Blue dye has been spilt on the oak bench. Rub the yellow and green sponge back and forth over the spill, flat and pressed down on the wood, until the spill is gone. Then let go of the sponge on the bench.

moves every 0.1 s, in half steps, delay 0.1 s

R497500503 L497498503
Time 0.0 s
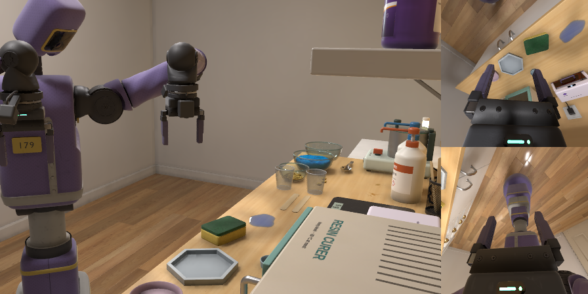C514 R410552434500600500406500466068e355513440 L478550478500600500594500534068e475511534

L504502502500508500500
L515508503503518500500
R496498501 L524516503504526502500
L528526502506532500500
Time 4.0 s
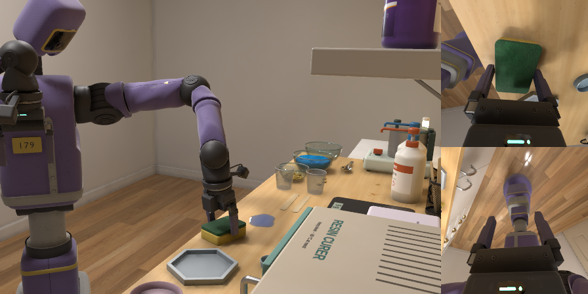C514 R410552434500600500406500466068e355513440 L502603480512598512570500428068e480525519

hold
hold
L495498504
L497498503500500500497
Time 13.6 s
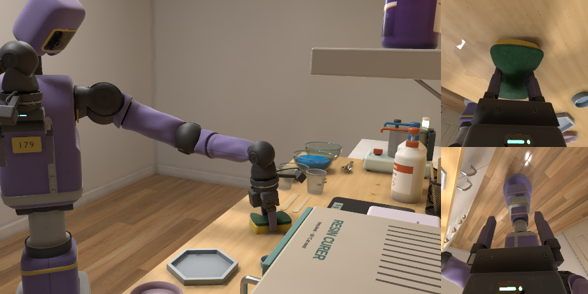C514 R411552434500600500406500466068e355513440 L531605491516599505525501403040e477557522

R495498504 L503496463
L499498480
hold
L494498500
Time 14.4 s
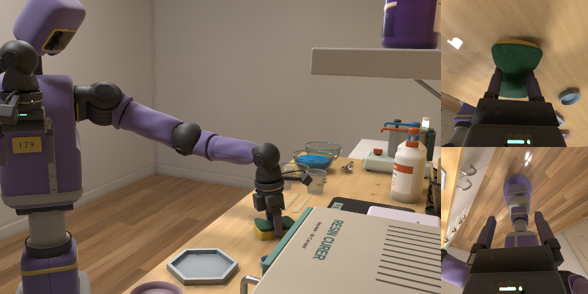C514 R410551434500600500406500466068e355513440 L533605484517598505524500403040e477555511

L492496507
L493494504
L490482503
L489468502
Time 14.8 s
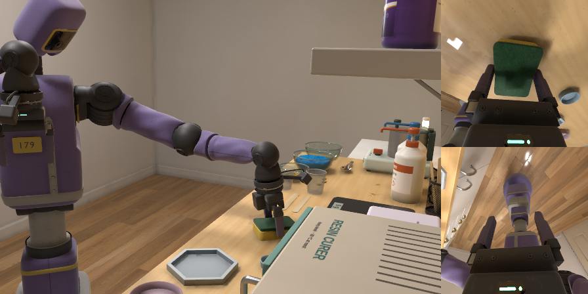C514 R411552434500600500406500466068e355513440 L533604485517598504525500403068e477555514

L483446502
L476426502
L466414506
L454412508
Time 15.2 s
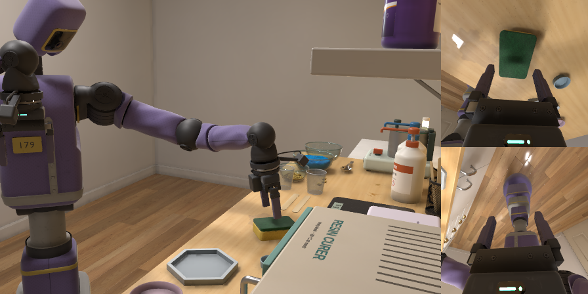C514 R410551434500600500406500466068e355513440 L530590484517598504524500403068e478553518

L449424512e508476530
L454444513e508470530
L471470509e503480516
L487492506
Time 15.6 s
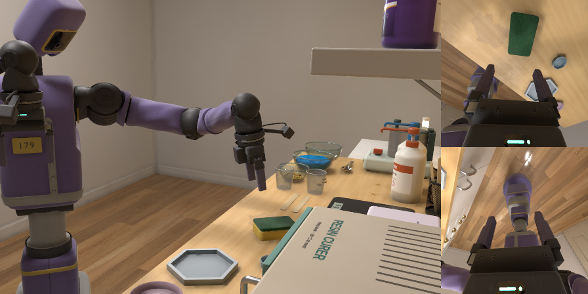C514 R410551434500600500406500466068e355513440 L521576486518598504524500403068e480547527

hold
hold
L495498504
hold
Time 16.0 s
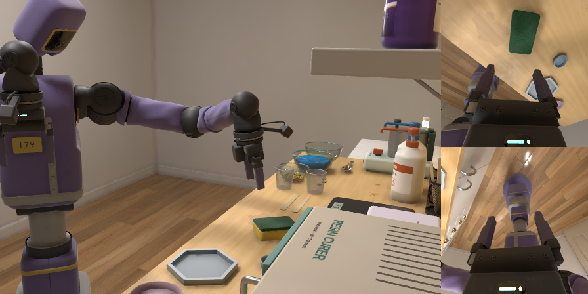C514 R410552434500600500406500466068e355513440 L520576486517598504524500403068e480546527

hold
hold
hold
hold
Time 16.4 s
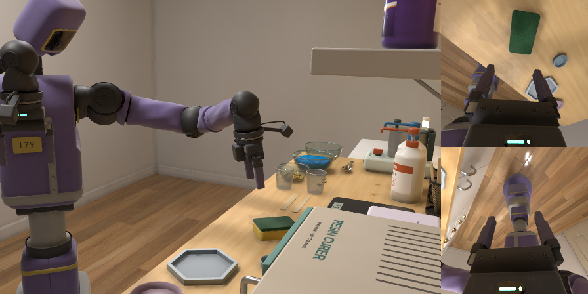C514 R410551434500600500406500466068e355513440 L520575486517598504524500403068e480546527

hold
hold
hold
hold
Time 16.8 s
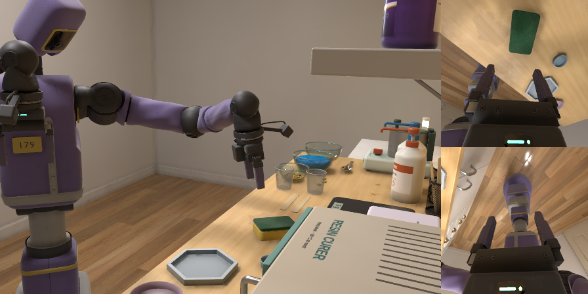C514 R410551434500600500406500466068e355513440 L520575486517598504524500403068e480546527

hold
hold
hold
hold
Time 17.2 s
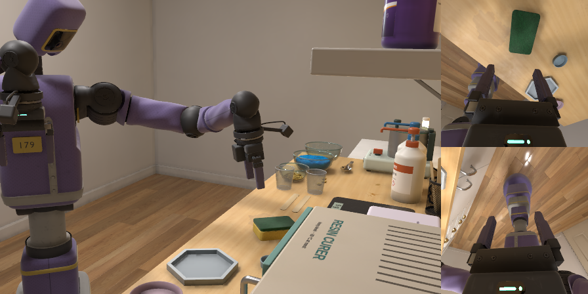C514 R410551434500600500406500466068e355513440 L520575486517598504524500403068e480546527

done
